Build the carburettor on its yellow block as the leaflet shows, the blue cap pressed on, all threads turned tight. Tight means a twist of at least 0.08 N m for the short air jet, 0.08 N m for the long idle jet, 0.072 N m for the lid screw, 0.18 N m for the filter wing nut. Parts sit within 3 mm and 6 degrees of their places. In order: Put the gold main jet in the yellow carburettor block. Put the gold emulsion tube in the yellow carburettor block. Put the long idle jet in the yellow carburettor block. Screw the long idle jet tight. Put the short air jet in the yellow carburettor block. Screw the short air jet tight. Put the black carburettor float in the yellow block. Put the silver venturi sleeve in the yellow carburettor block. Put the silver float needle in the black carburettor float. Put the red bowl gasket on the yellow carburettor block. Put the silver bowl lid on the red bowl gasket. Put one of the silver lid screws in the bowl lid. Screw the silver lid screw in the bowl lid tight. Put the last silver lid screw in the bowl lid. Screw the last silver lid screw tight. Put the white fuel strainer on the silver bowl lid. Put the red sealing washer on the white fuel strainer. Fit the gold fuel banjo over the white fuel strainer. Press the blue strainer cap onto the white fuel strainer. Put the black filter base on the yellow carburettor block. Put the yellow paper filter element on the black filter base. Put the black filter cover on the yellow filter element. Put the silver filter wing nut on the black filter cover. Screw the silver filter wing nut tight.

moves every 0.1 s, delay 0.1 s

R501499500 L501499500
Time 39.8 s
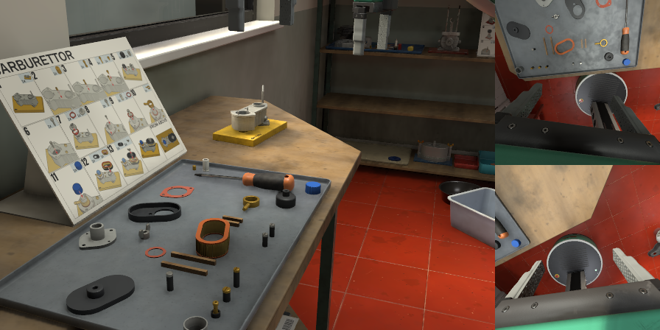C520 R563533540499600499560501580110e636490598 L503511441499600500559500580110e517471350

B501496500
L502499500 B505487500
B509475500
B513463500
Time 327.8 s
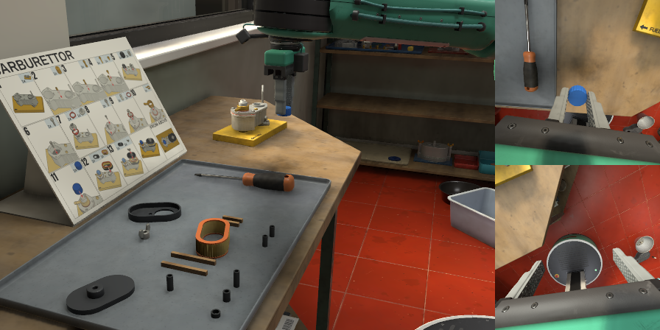C520 R580533594500600500560501580110e653492651 L516561525501600500543500590029e514501430

L482488548500499501500e492491549
L483491548500499501500
L482494548501499501500
L482497548501499501500
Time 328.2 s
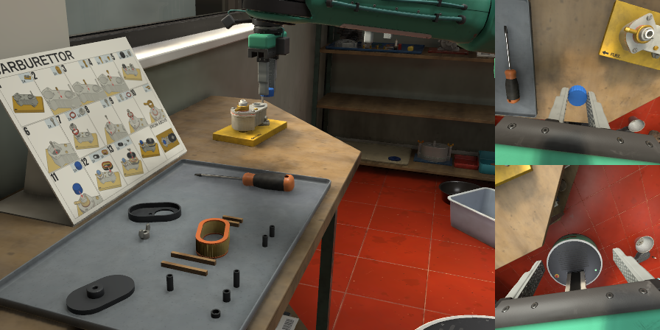C520 R580533594500600499560501580110e653491651 L507556549500600500541500591029e510498456

L482499548501499501500
L482500548501499501500e505501551
L482504546e507504551
L483509542501499501500e509508548
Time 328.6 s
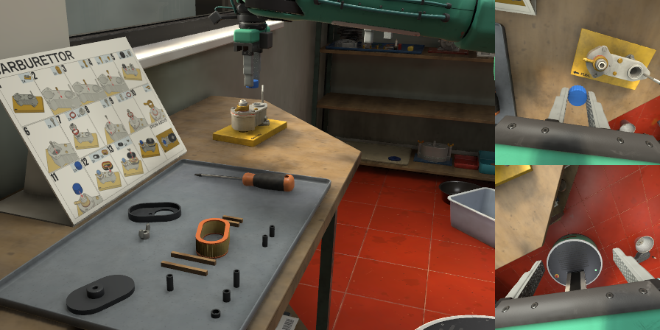C520 R580533594500600499560501580110e653491651 L499557571500600500540499592029e512499478

L489516528
L494519513
L498515503
L500508499
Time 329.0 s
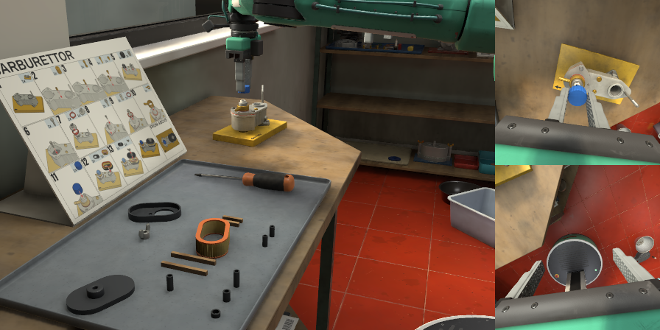C520 R580533594500600499560501580110e653491651 L495564579500600501540499592029e514503487

L500503499
L500502499
L501501499
hold
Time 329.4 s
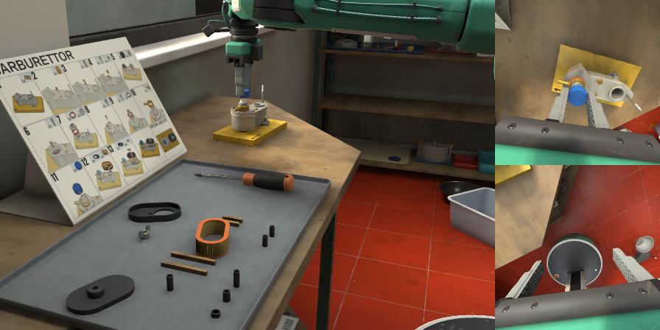C520 R580533594499600499560501580110e653491651 L495565579500600501540499592029e514504487

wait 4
L501500498
hold
hold
hold
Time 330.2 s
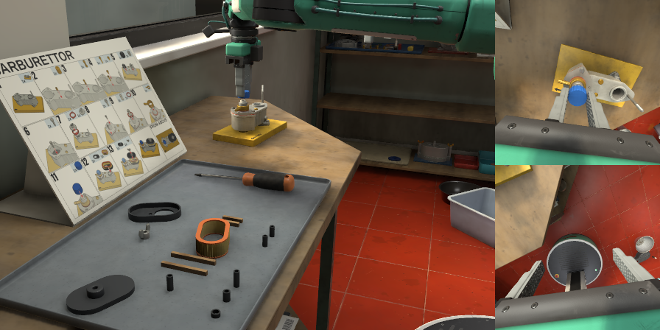C520 R580533594499600499560501580110e653491651 L495565579500600501539499592029e514504486

L500500499
L500502500499500500500
L500503500
L501504499
L501504499500500501500
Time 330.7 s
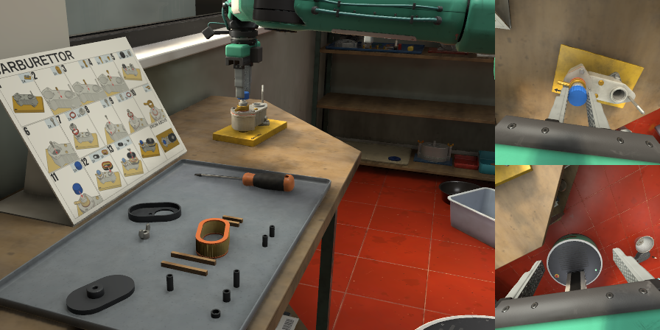C520 R580533594499600499560501580110e653491651 L495567579500600500540500592029e514504487

L500504499
L500504499
L501504499
L501503499
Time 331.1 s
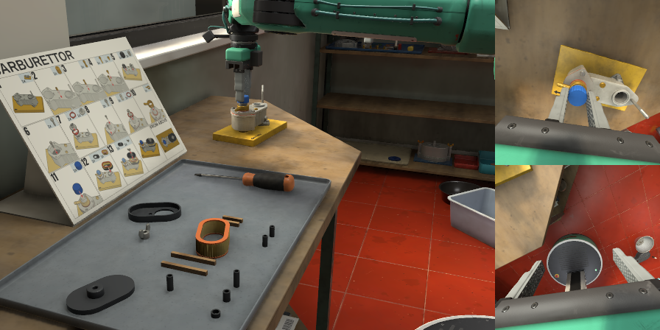C520 R580533594499600499560501580110e653491651 L495569579499600500540500592029e514506487

L500504499
L501504499
L501504499
L501507499
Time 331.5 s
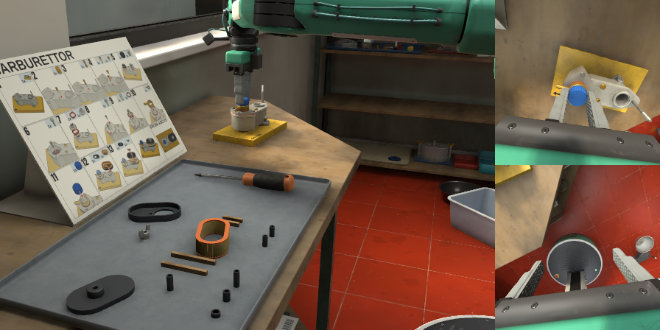C520 R580533594499600499560501580110e653491651 L495570579499600501539500592029e514506487

L501509499
hold
L501509498
hold
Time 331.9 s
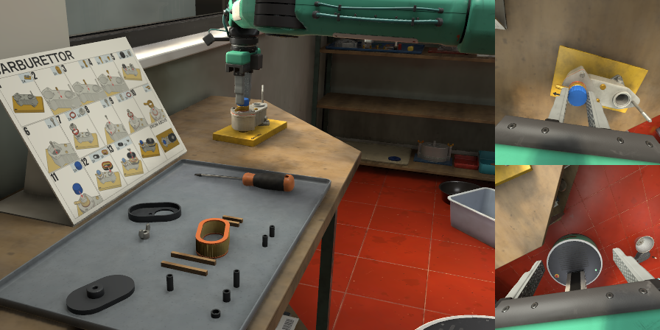C520 R581533594499600499560501580110e653491651 L495570579499600501540500592029e514507488

hold
L501503498
L501498498e501496502
L501497499
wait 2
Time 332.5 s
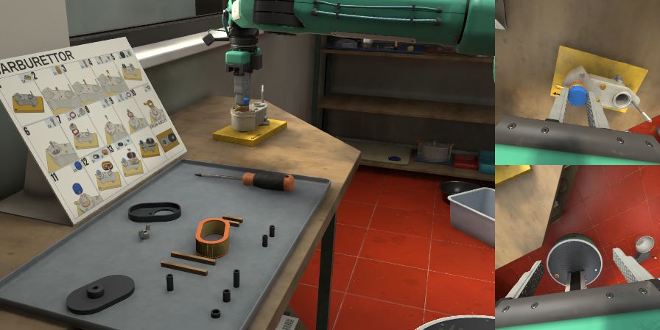C520 R580533594500600499560501580110e653492651 L495570579499600500540500592029e514505487

hold
L501497499500500500510
L501497499500500500508
hold
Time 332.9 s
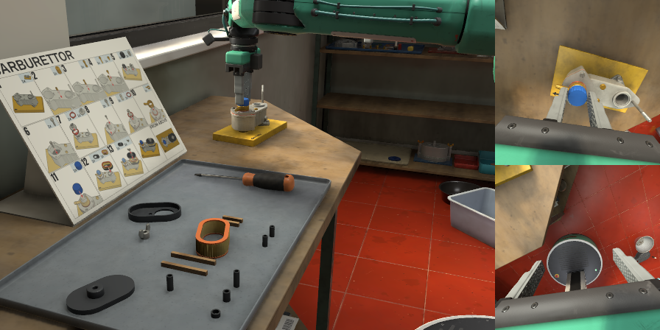C520 R580533594499600499560501580110e653492651 L495570579499600501540500592038e514505487

hold
hold
hold
hold
L501491499
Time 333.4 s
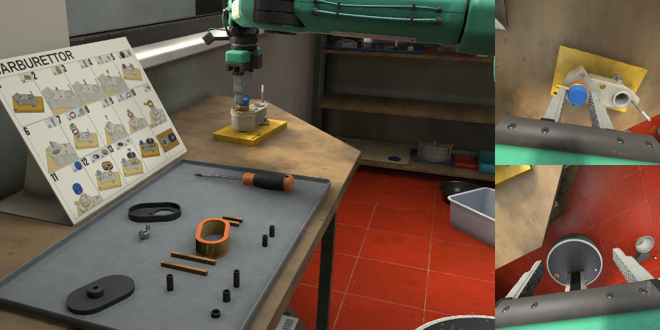C520 R580533594500600499560501580110e653492651 L495570579499600500540500592037e514505487

L500483497500499500500
L496478485500497500500
L492479472500496500500
L488485460500495500500
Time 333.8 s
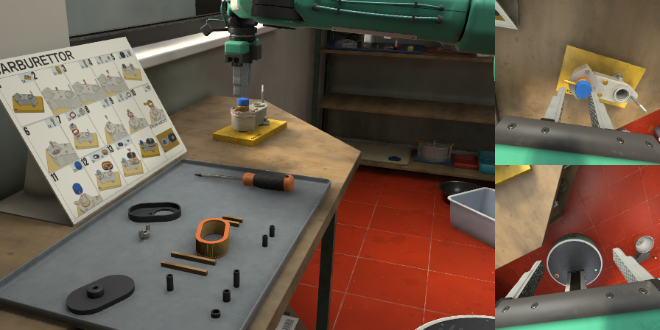C520 R580533594499600499560501580110e653492651 L494563575499600500537500593037e513503485

L486494453500494500531e493495458
L485498450500494500500
L485499450500494499500
L485501450500494499500
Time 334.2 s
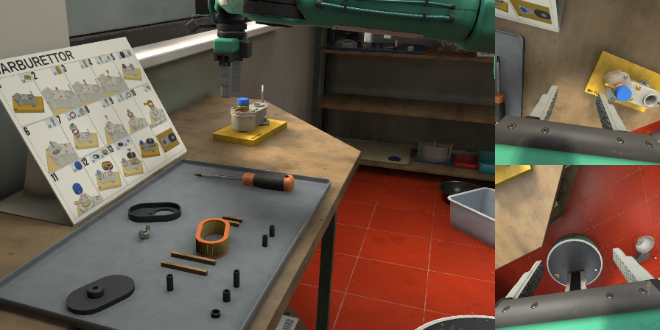C520 R580533594499600499560501580110e653491651 L486560552499600501527500596068e510501461

L485501450500494500500
L486502450499494500500e503501460
L486504450499494500500e505501461
L486505451500494500500e506503463
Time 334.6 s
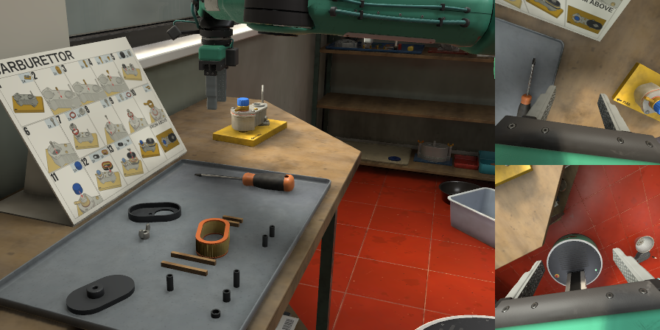C520 R580533594500600499560501580110e653491651 L480562533499600501520500598068e510501446

L485507451500493500500e507505465
L485508451500493500500e508506467
L486509451499494500500e509506469
L486510451499495500500e510507470
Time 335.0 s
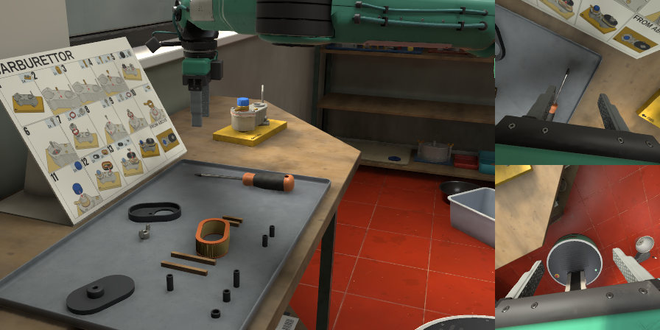C520 R580533593500600499560501580110e653491651 L472566508499600500509500600068e515504425

L486509451500494500500e511507471
L486509451500494500500e511505474
L486509452500494500500e512505475
L486508452500494500500e512504477
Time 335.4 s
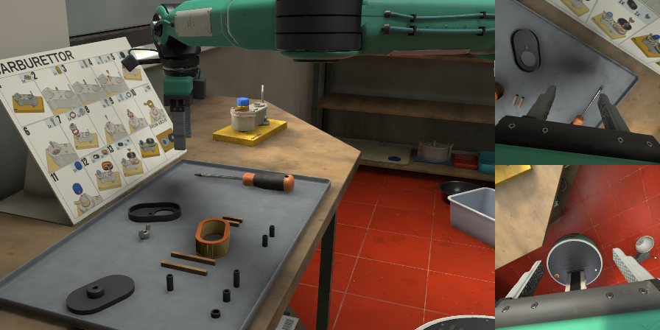C520 R580533593500600499560501580110e653491651 L465571487499600501500499600068e521506411

L486510452500493500500
L486512453500494500500
L488515458499495500500
L492517470499495500500
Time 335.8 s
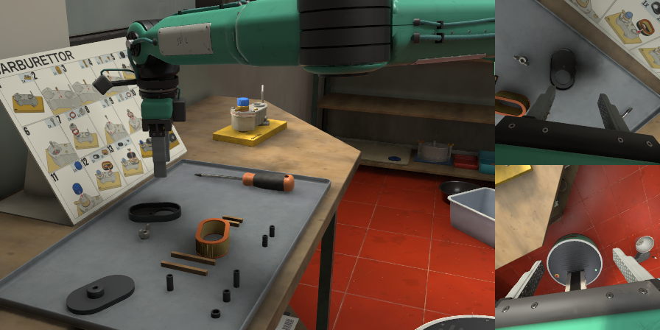C520 R580533593500600500560501580110e653491651 L458577466500600501491499600068e526509402

L496518483
L499512493500499501500
L501506498
hold
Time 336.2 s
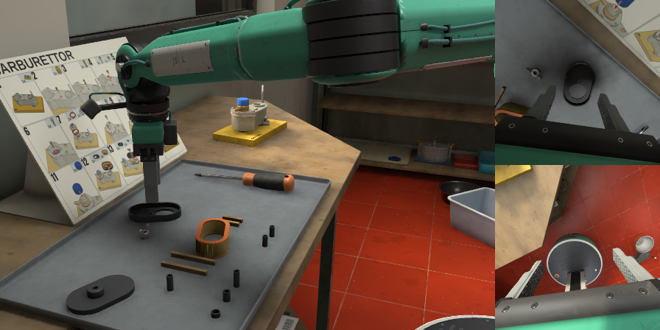C520 R580533594500600499560501580110e653491651 L457583461500600500488500599068e527510401

L501500501
hold
hold
hold
hold
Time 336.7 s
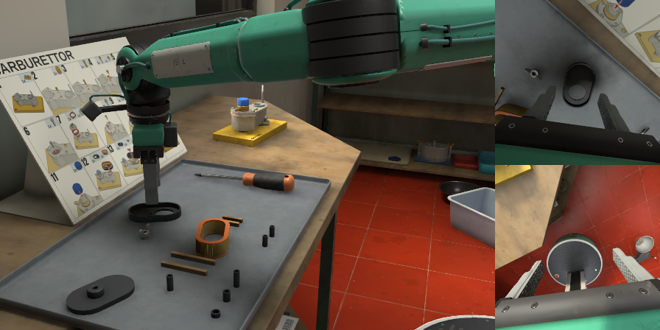C520 R580533593500600499560501580110e653491651 L457583462499600500488500599068e527510401

hold
L502498501
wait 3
L501509500500499500500
L501519501
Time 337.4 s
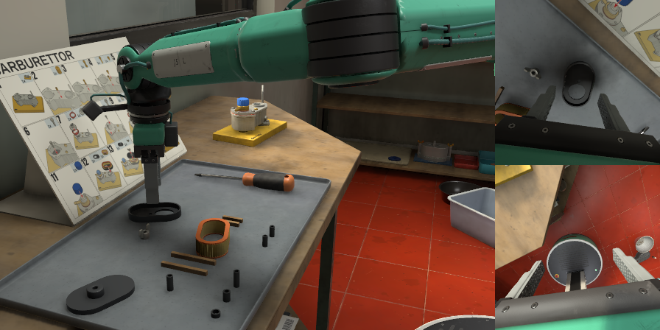C520 R580533593500600499560501580110e653491651 L457583462499600500488500599068e527510401

L501520501
L501515501
L501508500
hold
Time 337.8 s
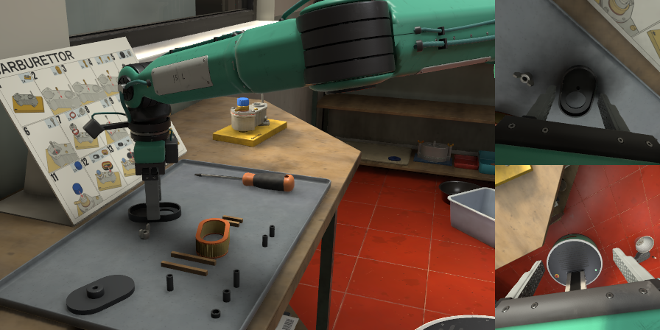C520 R580533593500600499560501580110e653491651 L457591462500600500487500599068e526512403

hold
L501499500500500500460
L501499500500500500460
L501499500500500500460
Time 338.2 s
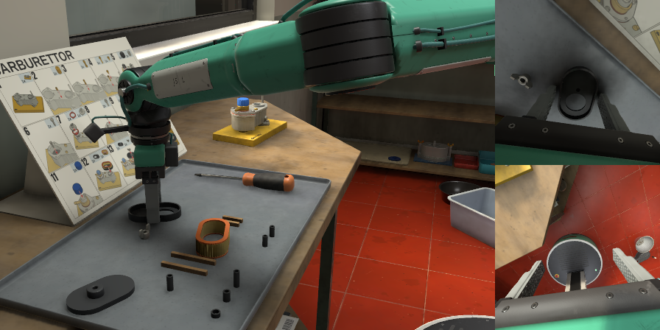C520 R580533593500600499560501580110e653491651 L457592462500600500487500599055e526513403

L502498500500500501490
L502498500500500501490
L501498500500500500490
hold
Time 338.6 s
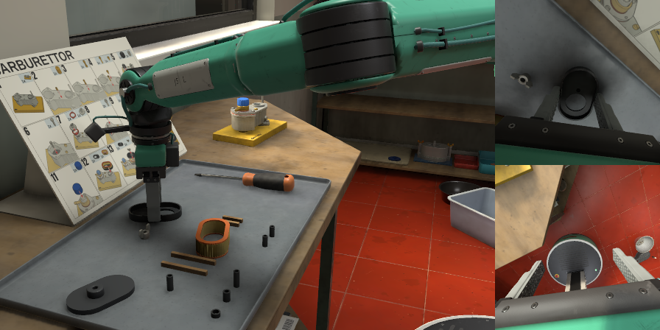C520 R580533593500600499560501580110e653491651 L457592462499600500487500599055e526513403

hold
hold
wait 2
L501493500
L501487500e500495500
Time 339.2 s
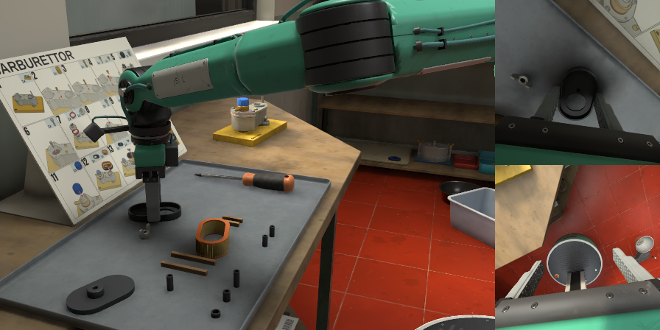C520 R580533593500600499560501580110e653491651 L457591462500600500487500599055e526512403

L501479500e500492499
L502473502500501500500
L506470512500507500500
L509470523500514500500
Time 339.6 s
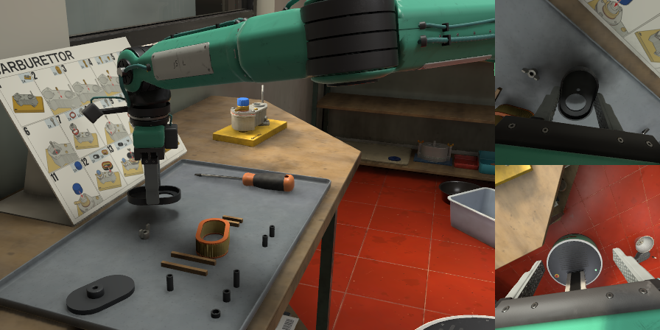C520 R580533593500600500560501580110e653491651 L458581464499600501491499600055e527509402

L512475533500517500500
L515482540500518500500
L516486542500519500500
L516487542500519499500e487492524
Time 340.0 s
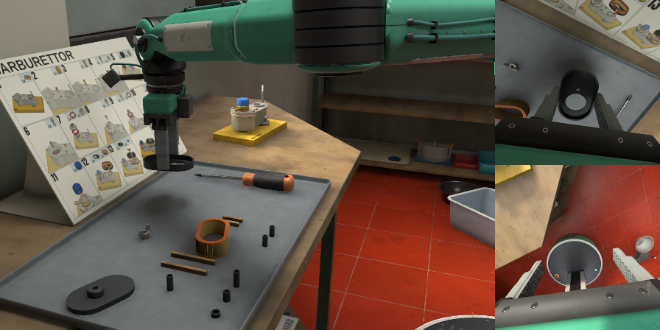C520 R580533594500600499560501580110e653491651 L463573480499600500519500598055e523508408

L516487542500519499500
L516486542500518500500
L517487542500518500500
L516487543500519500500
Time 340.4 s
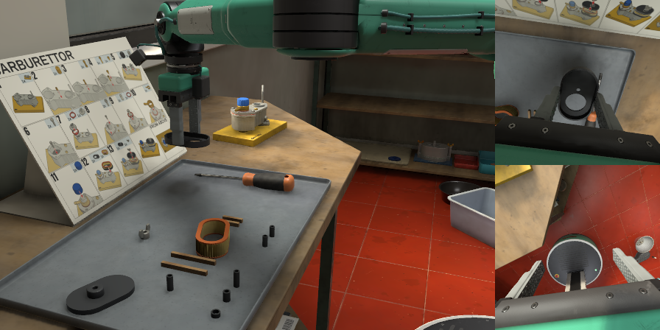C520 R580533594500600500560501580110e653492651 L470567499500600500546500589055e518505418

L516487542500519500500
L516487542501518500500e490493530
L516487542501518500500e490491534
L516487542500518500500
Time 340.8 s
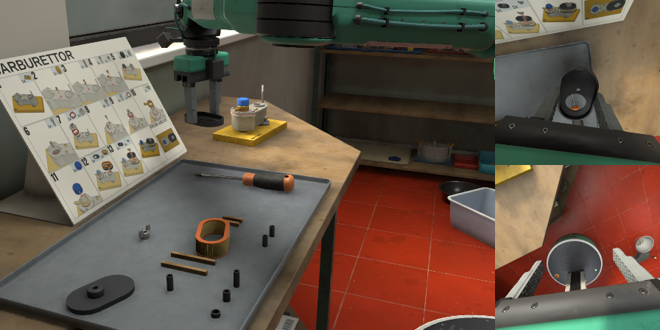C520 R580533593500600500560501580110e653491651 L477562517500600500569500572055e513502431

L516488542500519501500
L516487542500519501500
L516487542500518500500
L516487542501518500500e496495539
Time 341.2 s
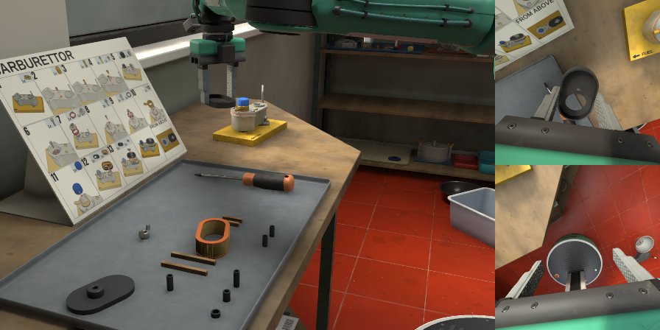C520 R580533594500600500560501580110e653491651 L483557536500600500587500550055e510500446

L517489542501519500500e498493539
L516490542500519500500
L516491543500518501500
L517492543500518501500
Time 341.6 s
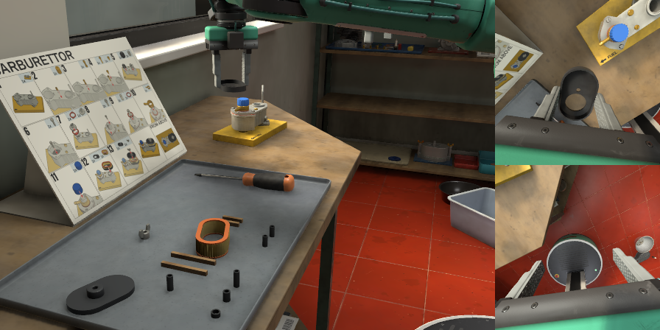C520 R580533594500600499560501580110e653491651 L489553553500600500597500526055e510498459

L517494543500519500500
L516495543501519500500e507498544
L516497542501518501500
L516498542501518501500
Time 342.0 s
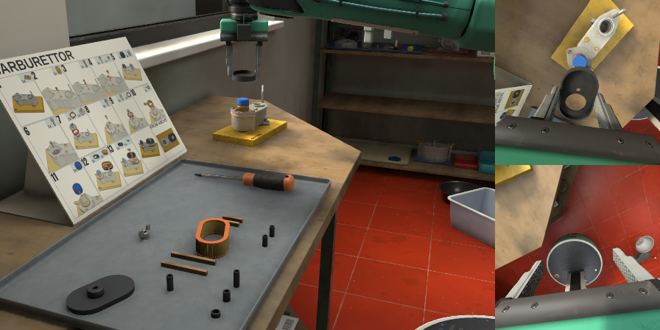C520 R580533594500600499560501580110e653491651 L497551574499600500600501494055e513497482

L516499543500519500500
L516500543500519500500
L517503542501518501500e518504545
L516508539501517501500e520504542
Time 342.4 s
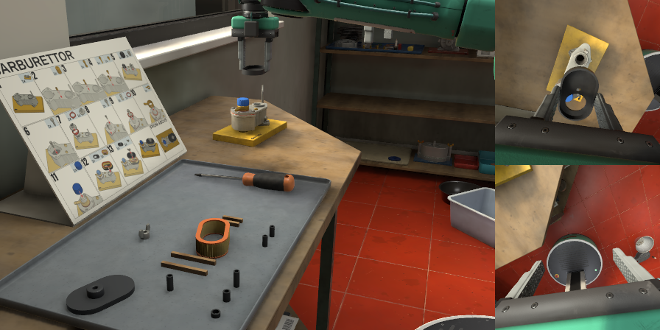C520 R580533594500600499560501580110e653491651 L504552594500600500594500466055e520499501

L511514527501513501500
L505519514501508500500
L501515503501504500500
L501508499
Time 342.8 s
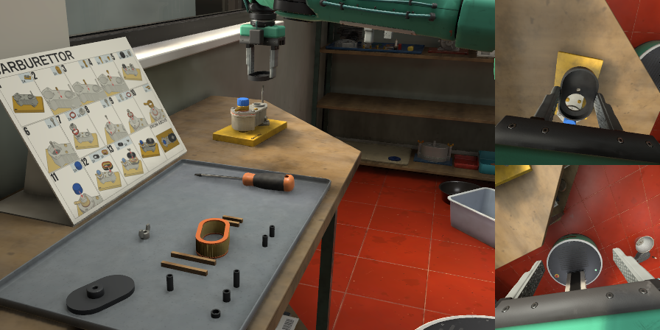C520 R580533594499600499560501580110e653491651 L507559602500600501588501453055e524502509

L500502498
L501501499
hold
L501500499
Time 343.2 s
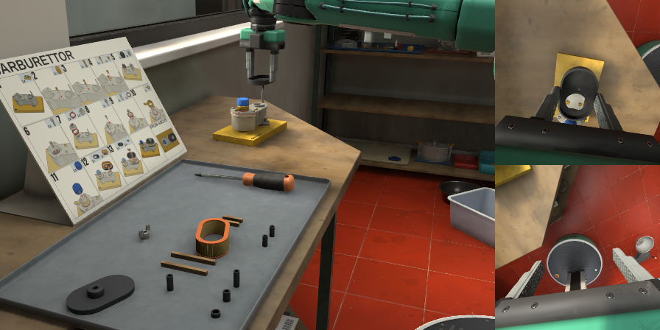C520 R580533594499600499560501580110e653491651 L507560602499600501588501453055e524503509

hold
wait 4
L500499497
hold
hold
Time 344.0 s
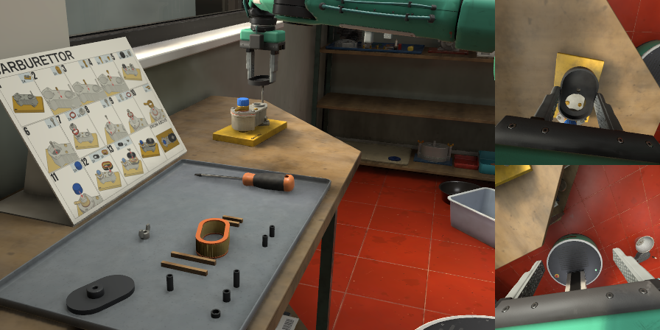C520 R580533594499600499560501580110e653491651 L507561602499600501588501453055e523503509

L501499499499500500500
hold
L501500499
L500501498
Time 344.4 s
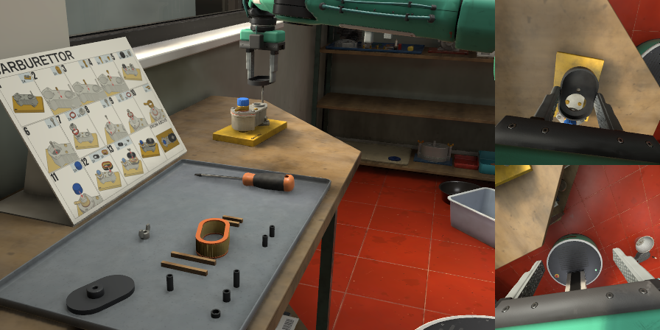C520 R580533594499600499560501580110e653491651 L507561602499600500588501453055e524503509

L501503498
L501504499501499499500
L501504499
L501504499500500500500
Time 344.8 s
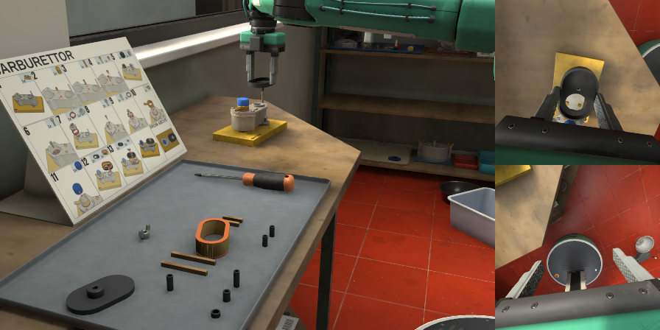C520 R580533594499600499560501580110e653491651 L507562602500600501588501453055e523504509

L501504499
L501504499
L500504499
L500504499
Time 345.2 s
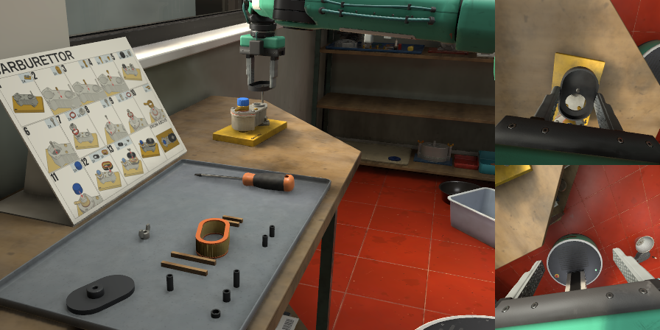C520 R580533594499600499560501580110e653491651 L507565602500600501588500453055e523506509

L501504499
L501504498
L501505498
L500505499
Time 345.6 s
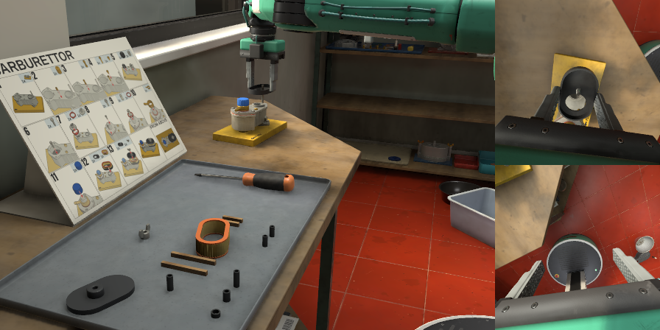C520 R580533594499600499560501580110e653491651 L507567602500600501588500453055e523507509

L500504499
L501503499
L501504499
L501504499
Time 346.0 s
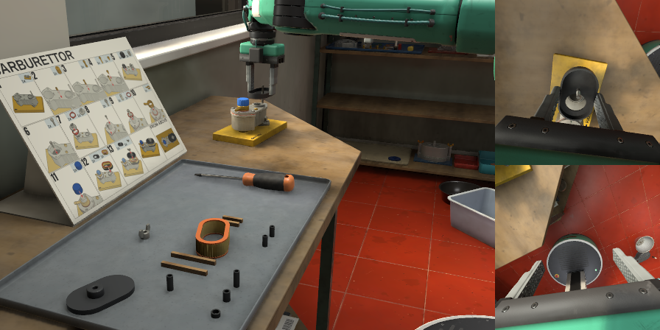C520 R580533594499600499560501580110e653491651 L507570602500600501588500453055e523509509

L500504498
L500504498
L501504499
L501504499
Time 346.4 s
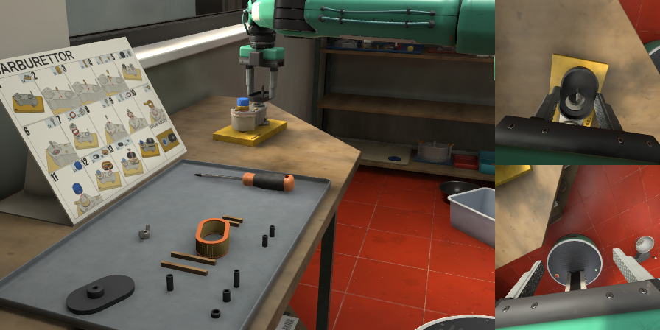C520 R580533594499600499560501580110e653491651 L507572602500600501588500453055e523510509

L501504499
L500504499
L500504499e502500504
L501504499
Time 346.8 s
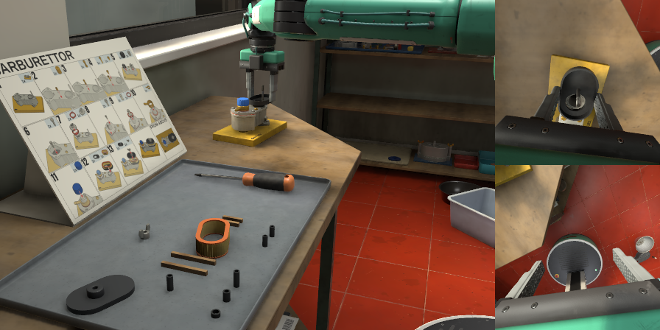C520 R580533594499600499560501580110e653492651 L507575602500600500588500453055e524510510

L501503499
hold
L500501498500500500510
L500501498500500500509
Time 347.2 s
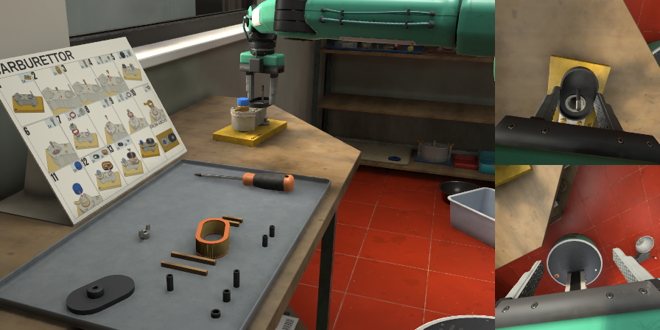C520 R580533594499600499560501580110e653492651 L507576602500600501588501453058e524511510

hold
L501498499
hold
hold
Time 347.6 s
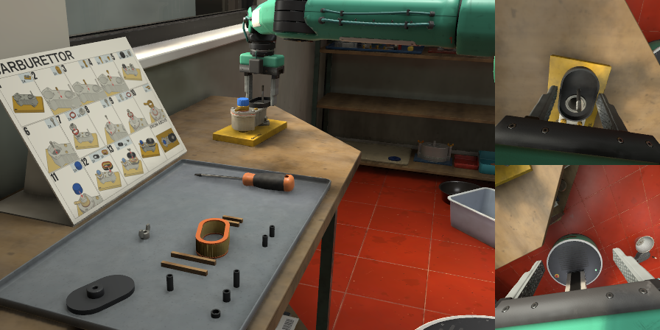C520 R580533594499600499560501580110e653492651 L507576602500600500588500453064e524511510

hold
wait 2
L501486499
L501472499
L500466499
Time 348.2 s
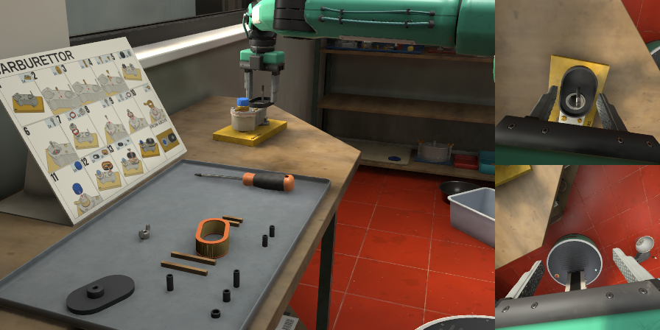C520 R580533594500600499560501580110e653492651 L507570602500600500588501453064e523508509

L500467496
L499471484500499500500
L497476469500497500497e486485472
L494486455500496499500e481489458
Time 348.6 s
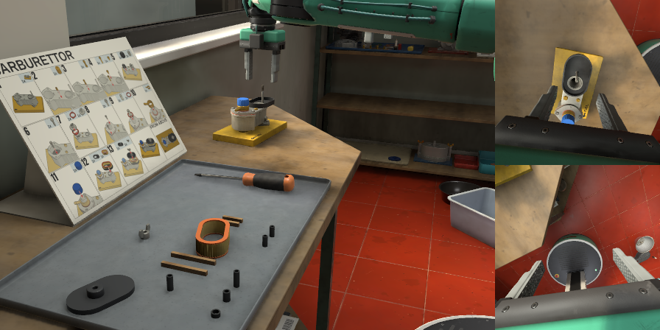C520 R580533594499600499560501580110e653492651 L507558595499600501589501455062e520501502

L493493447500496499500
L493498444500496500500
L493500444500496500500
L493501444500496499500e489501450
